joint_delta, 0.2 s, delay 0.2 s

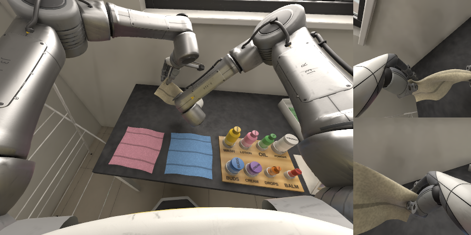R joints 96 32 -119 109 -151 80 7, 648 -102 156, 58 35 -74, 62 -77 12, 3, tips 18 45 131, 25 62 134, 7 65 134, -11 61 131. L joints 102 25 -92 76 -113 86 -110, 673 1 291, -5 38 -92, -100 -7 2, 1, tips 18 -45 133, 26 -62 136, 6 -63 136, -11 -56 132. Torso joints 802. Base. Head -4 52. Camera 133 -6 694, 61 -4 -79, -7 -100 0

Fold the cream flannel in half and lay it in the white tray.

R551541454512507387385497t500508497i499494498m500498499r499500500 L472546516548484434524499t501487495i497512496m500505497r500500500 B500500500
